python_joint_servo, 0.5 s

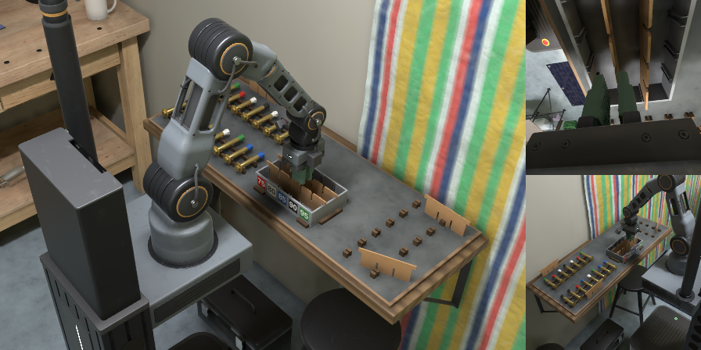R joints 3 16 127 1 37 84, 410 -14 110, 0 1 -100, 100 4 0, 13. Torso joints 541. Base. Camera -514 -939 1216, 50 58 -65, 76 -65 1
arm.servo_j([0.047, 0.280, 2.220, 0.014, 0.644, 1.469])
arm.gripper.move(0.013)
torso.move(0.541)
base.move(0.000, 0.000, 0.000)

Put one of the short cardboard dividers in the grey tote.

arm.servo_j([0.395, 0.304, 2.169, 0.007, 0.675, 0.946])
arm.gripper.move(0.027)
